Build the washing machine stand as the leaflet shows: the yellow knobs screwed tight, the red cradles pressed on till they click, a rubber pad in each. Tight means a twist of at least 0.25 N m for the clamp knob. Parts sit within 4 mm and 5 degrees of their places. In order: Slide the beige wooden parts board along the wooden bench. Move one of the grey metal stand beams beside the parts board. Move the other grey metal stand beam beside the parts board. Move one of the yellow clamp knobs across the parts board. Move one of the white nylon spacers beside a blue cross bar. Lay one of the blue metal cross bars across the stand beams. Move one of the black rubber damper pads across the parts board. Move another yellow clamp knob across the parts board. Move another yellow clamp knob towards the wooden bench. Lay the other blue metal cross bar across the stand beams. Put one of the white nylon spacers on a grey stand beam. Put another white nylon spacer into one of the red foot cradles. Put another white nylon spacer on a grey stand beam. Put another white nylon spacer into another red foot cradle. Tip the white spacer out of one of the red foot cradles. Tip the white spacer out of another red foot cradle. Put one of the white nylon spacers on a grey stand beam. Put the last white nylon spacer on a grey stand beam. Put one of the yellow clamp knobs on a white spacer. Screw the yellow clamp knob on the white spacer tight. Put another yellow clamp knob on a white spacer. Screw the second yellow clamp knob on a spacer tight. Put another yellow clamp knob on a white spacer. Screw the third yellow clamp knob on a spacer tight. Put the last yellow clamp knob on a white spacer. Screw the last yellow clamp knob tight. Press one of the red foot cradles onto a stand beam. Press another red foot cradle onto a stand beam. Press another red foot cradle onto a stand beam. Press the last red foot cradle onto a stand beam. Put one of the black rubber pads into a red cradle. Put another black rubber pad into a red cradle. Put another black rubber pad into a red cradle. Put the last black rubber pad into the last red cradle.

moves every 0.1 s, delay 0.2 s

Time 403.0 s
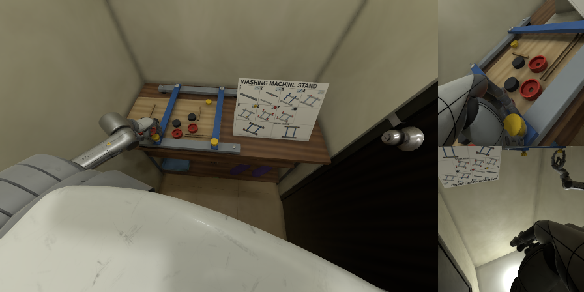C558 R571632213549418528441491580104t509490633i525612635m507613635r489613631e533604137 L421660364500600500463500407032t515474634i526427635m507426635r489455562e368603265

L501500500500455501500t500502500i500497500m500497500
L502500500500444501500t499503500i500496500
L503499500501441501500i500498500
L502500501500441501500r500501502e572549521
L502500500500445501500r500501505
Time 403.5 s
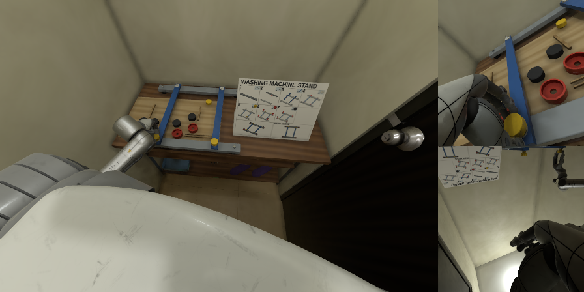C558 R571632213550418528441491580104t509490633i525612635m507613635r489613631e533604138 L421660364501600500525500403038t514477634i526423635m507423635r489455562e385622261

L503500500499464502500t500499500r500501506
L503500499499485502500r500501506
hold
hold
L500499500r500500501
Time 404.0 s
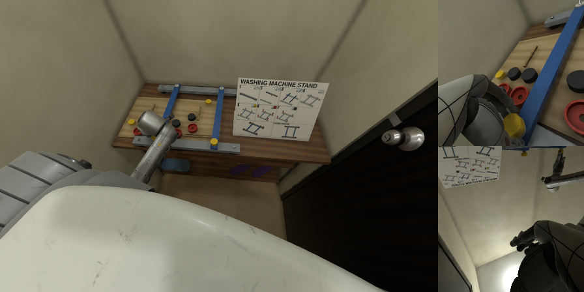C558 R571632213550418528441491580104t509490633i525612635m507613635r489613631e533604137 L421660363500600501578500437038t514477634i526423635m507422635r489457569e411638269

hold
Lt500497500i500503500m500504500
L500500500500501500500t501496500i500505500m500505500
L500500500500502500500t501496500m500505500
L500500500500503500500t501496500i500505500m500500499
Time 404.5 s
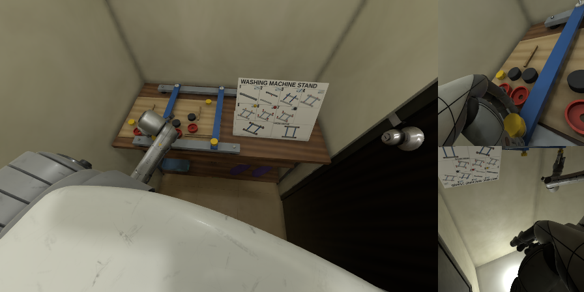C558 R571632213550418528441491580104t509490633i525612635m507613635r489613631e533604137 L421660364499600500578501437035t514475634i526424635m507424636r489457571e412638270

L501500500500515500500t500492498i499503499m500504498e480492492
L501500500500536500500t502476493i498510497m499512496r500499498
L500499499500552500500t504462485i497517494m499519493r500500497e435464475
L499499499500558500500t505459483i498518494m499520492r500500497
L499499499500559499500t505459482i498519493m500521491r500500497
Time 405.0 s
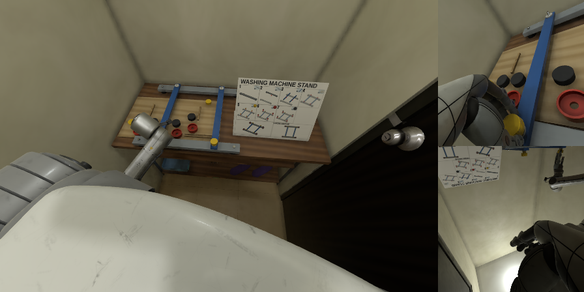C558 R571632213550418528441491580104t509490633i525612635m507613635r489613631e532604137 L421660364499600500552500414028t515472634i525429635m506427635r489456570e402634266

L499499500500559499500t504460483i498518494r500500497
L499498501500546499500t504463485i497517495m500519493r500500497
L499498501500523499500t503466487i497514495m499517493r500499497
Lt502470489i497512496m499515494r500499497
Lt502474491i498510497m499513495r500499497
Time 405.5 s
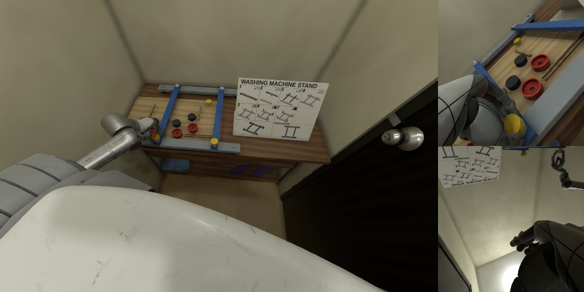C558 R571632213549418528441491580104t509490633i525612635m507613635r489613631e533604137 L422660364499600500463499407027t515471634i526430635m508427635r489456565e370605265

Lt502476492
Lt501487497i499505499m500507498
L500499501t500499500i500501500m500501500r500500502
L500499501500498500500t500501500i500499500m500499500
L500499501500497500500
L500499501500485500500i500499500m500499500
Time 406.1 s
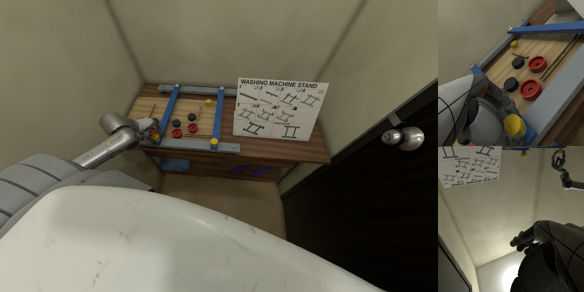C558 R571632213549418528441491580104t509490633i525612635m507613635r489613631e533604137 L422660364499600500462500407030t515473634i526429635m507426635r489455563e368603265

L500500500500465501500t500500499i500499500m500499500
L501500500501449501500t500503500i500496500m500496500
L502499500501442501500t499504500
L502499500500441501500t500503500i499497499e572553516
L502500500500441501500i499499500m500500499r500501502
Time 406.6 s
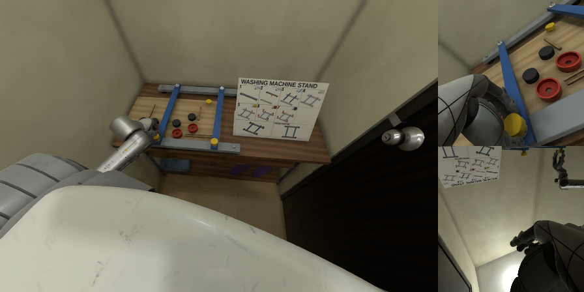C558 R571632213550418528441491580104t509490633i525612635m507613635r489613631e533604137 L421660364500600500515500401036t514476634i527424635m507423635r489455564e382619261

L503500500500453501500t500499500m500501500r500501505
L503500500499475502500r500501506
hold
hold
L500499500500500500500r500500501
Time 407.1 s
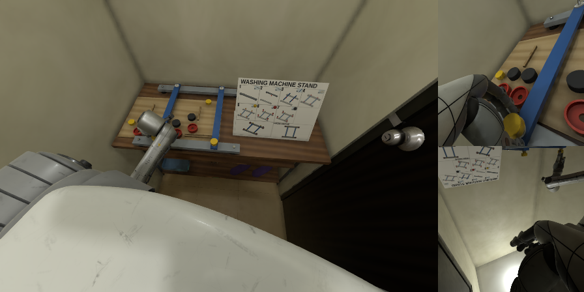C558 R571632213550418528441491580104t509490633i525612635m507613635r489613631e532604137 L421660363500600500578500437038t514477634i526423635m507422635r489457569e411638269

L501499500500501500500t500498500i500503500m500503500r500500501e496498500
Lt501496500i500504500m500505500r500500501
L501500501500502500500i500505500m500505500r500500501
L501500501500503500500t501497501i500499500m500499500
L501500500500512500500t500501500i500501500m500501499
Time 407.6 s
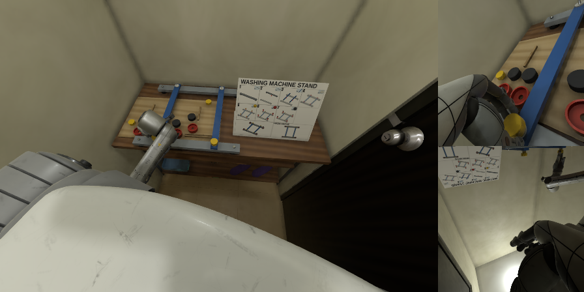C558 R571632213550418528441491580104t509490633i525612635m507613635r489613631e533604137 L421660364499600500577501436034t515474634i526425635m507424636r489457571e411638270

L501500500500527500500t501485496i499508498m499509497r500500499
L500500499500539500500t503469490i498517496m499517494r500500497e450475479
L499499499500544500500t505459483i497520493m499521491
L498499499500545499500t504460483i498518494r500500497
L498498500500545499500t504460482i498519493m499521491r500500497
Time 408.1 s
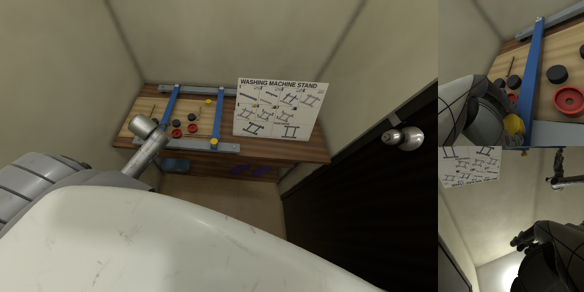C558 R571632213550418528441491580104t509490633i525612635m507613635r489613631e533604137 L421660364499600500545500411027t515471634i525429635m506427635r489457569e399632265

L498498500500535499500t504461484i498518494m499520492r500500497
L498498501501518499500t503465486i497516495m500519493r500500497
Lt503469488i497514496m500517494r500499497
Lt502472490i498512496m500515494r500499497
Lt501475492i498511497m500514495r500499497
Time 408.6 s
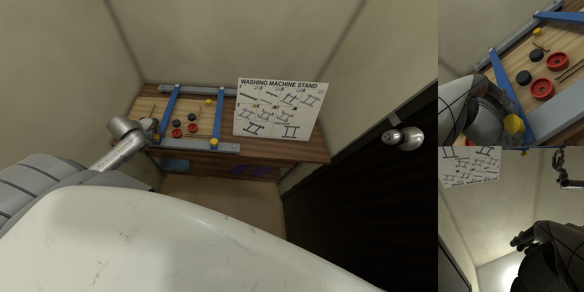C558 R571632213549418528441491580104t509490633i525612635m507613635r489613631e533604137 L422660364500600500491500400027t515471634i526430635m506427635r489456565e377615262

Lt501487497i499506499m500507498r500500499
L499499501500498501500t500499500i500501500m500501500r500501502
Lt500500499i500499500m500499500
L499499501500497500500t500500499
L499499500500488500500i500499500m500499500
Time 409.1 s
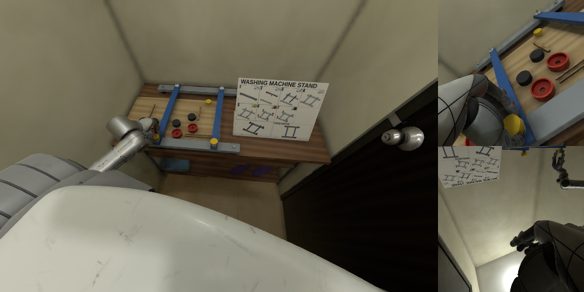C558 R571632213550418528441491580104t509490633i525612635m507613635r489613631e533604137 L421660364499600500492500400030t515473634i526429636m506426636r489456563e377615261

L499499500500473500500t500499500i500499500
L500499500500461501500t499504500i499496499m500495499e545538505
L501499501500456501500i499495499r500500503
L502500501500455501500i499495500m500497500r500500505
L502500500500456501500t500500501i500498501m500500501r500500505
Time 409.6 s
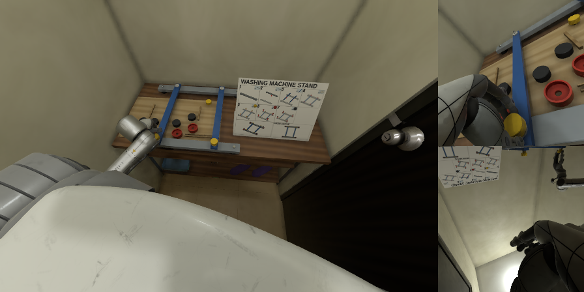C558 R571632213550418528441491580104t509490633i525612635m507613635r489613631e533604137 L421660364500600500533500405036t514476634i525425635m507422635r489456564e389625262

L502500500500465501500i500501501m500502501r500500504e541519522
L502500500499482501500m500502500
L501500500t500499500
hold
L500499500500500501500
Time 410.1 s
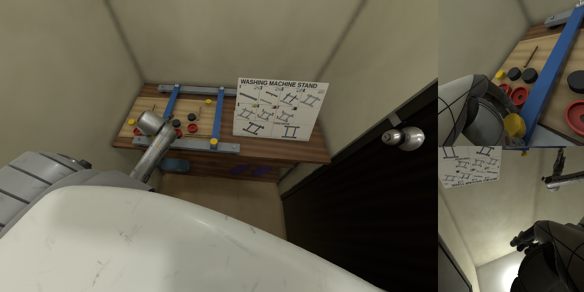C558 R571632213550418528441491580104t509490633i525612635m507613635r489613631e533604137 L421660364500600500578500437039t514477635i525422636m507422636r489457571e410638269

L501499500
hold
L501500500500501500500t501496500i500505500m500504500
L500500500500502500500t501495500i500506500m500505500
L500499500500502500500t501495500i500507500m500505500
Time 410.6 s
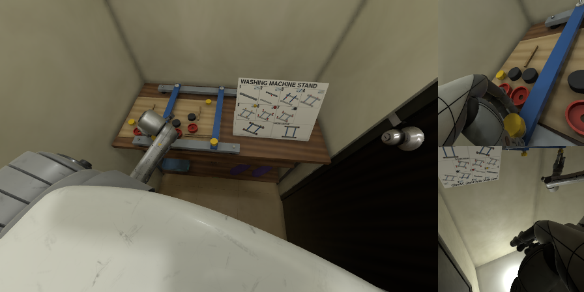C558 R571632213550418528441491580104t509490633i525612635m507613635r489613631e533604137 L421660364499600500578501437038t514476634i525423636m507422635r489457571e411638270

L501499500500502500500t500499500i500503500m500501500
L502499500500514500500t501484496i499509497m500507497r500500499
L502500499500535500500t503470489i498516494m500514494r500500497
L502499498500551500500t504465487i498518494m500517493e438466475
L502499497500557500500t503467488i498516495r500500497
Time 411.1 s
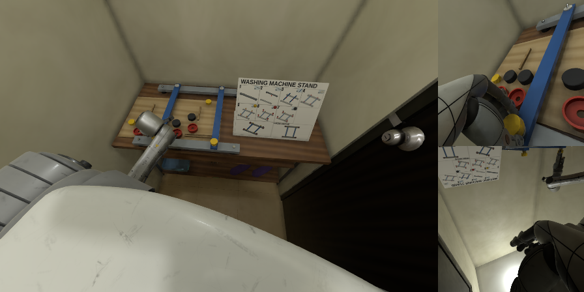C558 R571632213550418528441491580104t509490633i525612635m507613635r489613631e533604137 L421660364499600500567501426029t515472634i525428636m507426635r489457570e408637269

L502499498500558499500t503467488i498517495m499517494r500500497
L502499499500557499500t503469488i498516495r500500497
L502498499500545499500t503471490i498515496m499515495r500500497
L502498499500523498500t502473491i498512496m500513495r500499497
L502498500500507498500t502476492i498511497r500499497
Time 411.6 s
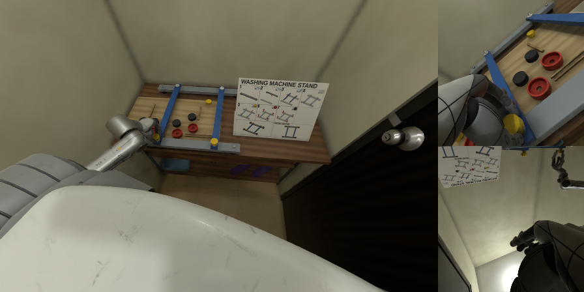C558 R571632213549417528441491580104t509490633i525612635m507613635r489613631e533604137 L422660364498600500476500403027t515471634i526430635m506426635r489456565e376613263

Lt502478493i498510497m501511496
L502498500500501500500t501479493r500499498
Lt501480494i499509497m501510496
L502499500500500500500t500490498i500505499m500505499
L502499500500499500500t500500501i500501500m499500500r500501501
L502499500500499500500t500501500i500499500m500499500
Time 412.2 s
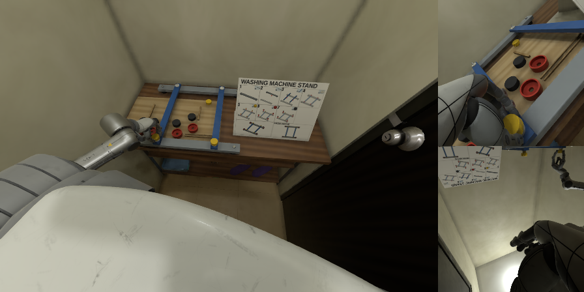C558 R572632213549418528441491580104t509490633i525612635m507613635r489613631e533604137 L422660363499600500465500406027t515471634i525429635m506426635r489455561e369604264

L502499500500498500500
L501499500500486500500t500500499i500499500m501499500
L501499501500466500500i500498500m500499500
L501500500500450500500t499504500i500495500m500496500r500500501
L502500500500443501500i500495500m500495500r500501505
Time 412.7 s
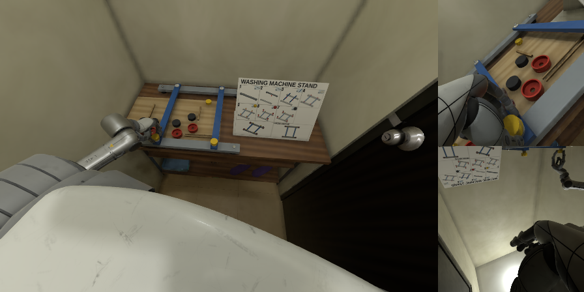C558 R571632213549418528441491580104t509490633i525612635m507613635r489613631e533604137 L422660363500600500473500404031t515473634i526428635m506424635r489456562e372608263

L502500500500442502500i499496500m501496499r500501506e571550516
L502499500500442502500t500501500m501499500r500501506
L502499500500454502500t500499500i500499500m501502500r500500504
L502500500499476501500i500501500m500504500r500500503
hold
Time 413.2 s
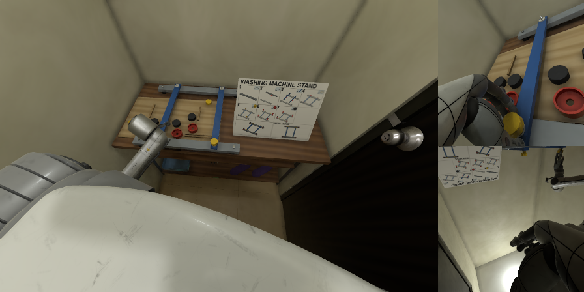C558 R571632213550418528441491580104t509490633i525612635m507613635r489613631e533604138 L422660364501600501563500422041t514477634i525422636m506419635r489457568e404635266

Li500502500m500504500
L500499499500500501500
L501499499m500504500
Lm500503499
Lt501497500m500502499
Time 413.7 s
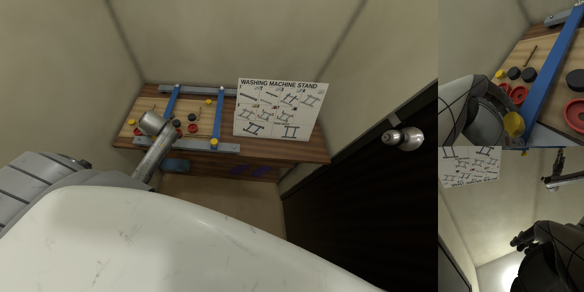C558 R571632213549418528441491580104t509490633i525612635m507613635r489613631e533604137 L422660363500600500577500437039t514476634i526422636m507421636r489457571e412638270

L501500500500501500500t501495500m500501499
L501500500500502500500
L501499499500503500500t501496500
L502499499500513500500t500501500e482494493
L503499499500530500500t500491498i499507499m500506499r500499499
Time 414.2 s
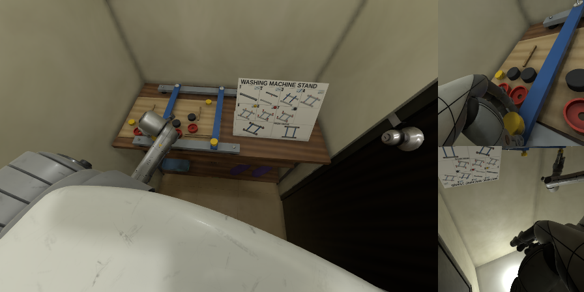C558 R571632213549418528441491580104t509490633i525612635m507613635r489613631e533604137 L422660363499600500577501436034t515472634i526422636m507421635r489457571e412638269

L503499498500543500500t502476492i499515497m500514496r500500497
L503499497500548500500t504462483i498522493m500521492r500500497e440463479
L504499497500549499500t504464483i498520493m500522491r500500497
L503499498500550499500t504464483i497521493m500523491r500500497
L503498499500540498500t504465483r500500497
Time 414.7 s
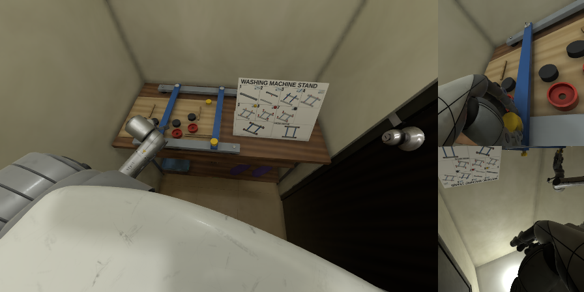C558 R571632213549418528441491580104t509490633i525612635m507613635r489613631e533604137 L423660363498600500533500406026t516466633i526426635m506422635r489457568e393628262

L503498500500521498500t503465484i498520494r500500497
Lt503466484i498519494m502522492r500499497
Lt503468486m502520493r500499497
Lt502470487i498517495m502519493
Lt501484495i500509498m501510497
